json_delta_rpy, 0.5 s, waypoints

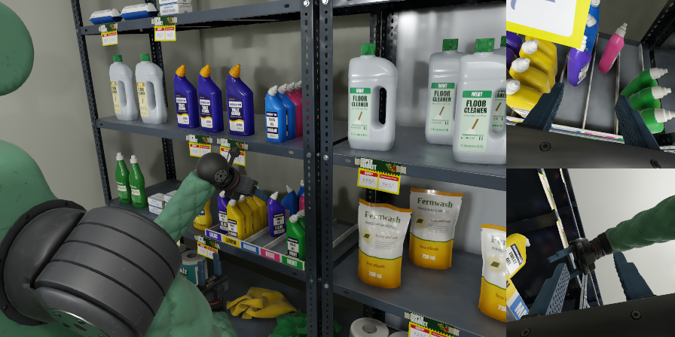R 742 53 -2, 0 0 100, -97 26 0, 55. L 837 -72 197, 76 -21 -61, -27 -96 0, 63. Base. Camera -236 -583 642, 86 41 -29, 41 -91 -6

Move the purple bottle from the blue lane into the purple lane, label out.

{"right": {"position": {"x": 0.1, "y": 0.2, "z": 0.4}}, "left": {"position": {"x": 90.9, "y": 4.3, "z": -97.0}, "rotation": {"roll": 0.8, "pitch": 3.2, "yaw": -0.6}, "grip": 0.57}}
